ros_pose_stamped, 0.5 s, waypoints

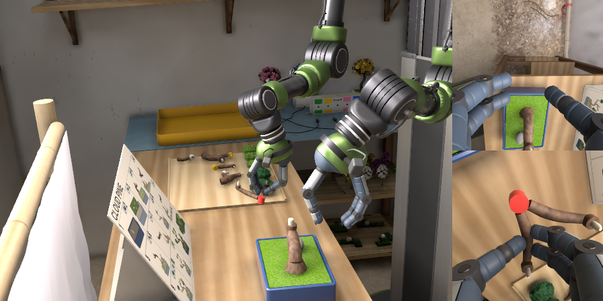R 453 -39 142, 19 -23 -96, 74 -60 29, 3, tips 0 -10 144, 12 11 146, -12 9 147. L 535 378 266, 17 5 -98, 91 -39 14, 36, tips 0 27 145, 12 -25 146, -12 -26 146. Base. Camera 1070 1118 734, -38 -86 -34, -90 43 -6
right_pose: {position: {x: 0.4529, y: -0.0386, z: 0.1420}, orientation: {x: 0.894, y: 0.422, z: 0.036, w: 0.145}}
right_gripper: {position: 0.0032}
right_thumb: {thumb_x: 0.0000, thumb_y: -0.0103, thumb_z: 0.1444}
right_index: {index_x: 0.0115, index_y: 0.0105, index_z: 0.1459}
right_middle: {middle_x: -0.0115, middle_y: 0.0094, middle_z: 0.1467}
left_pose: {position: {x: 0.5351, y: 0.3780, z: 0.2663}, orientation: {x: 0.828, y: 0.553, z: 0.087, w: 0.026}}
left_gripper: {position: 0.0359}
left_thumb: {thumb_x: 0.0000, thumb_y: 0.0274, thumb_z: 0.1454}
left_index: {index_x: 0.0115, index_y: -0.0254, index_z: 0.1463}
left_middle: {middle_x: -0.0115, middle_y: -0.0259, middle_z: 0.1465}
base: {forward: 0.0000, left: 0.0000, turn_left: 0.000}

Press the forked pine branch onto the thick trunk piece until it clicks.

right_pose: {position: {x: 0.4592, y: 0.0659, z: 0.1646}, orientation: {x: 0.951, y: 0.291, z: -0.052, w: 0.094}}
right_gripper: {position: 0.0000}
right_thumb: {thumb_x: 0.0000, thumb_y: 0.0065, thumb_z: 0.1364}
right_index: {index_x: 0.0115, index_y: -0.0020, index_z: 0.1404}
right_middle: {middle_x: -0.0115, middle_y: -0.0064, middle_z: 0.1397}
left_pose: {position: {x: 0.5352, y: 0.3785, z: 0.2660}, orientation: {x: 0.828, y: 0.553, z: 0.087, w: 0.026}}
left_gripper: {position: 0.0364}
left_thumb: {thumb_x: 0.0000, thumb_y: 0.0277, thumb_z: 0.1452}
left_index: {index_x: 0.0115, index_y: -0.0257, index_z: 0.1463}
left_middle: {middle_x: -0.0115, middle_y: -0.0264, middle_z: 0.1463}
base: {forward: 0.0001, left: -0.0001, turn_left: 0.000}
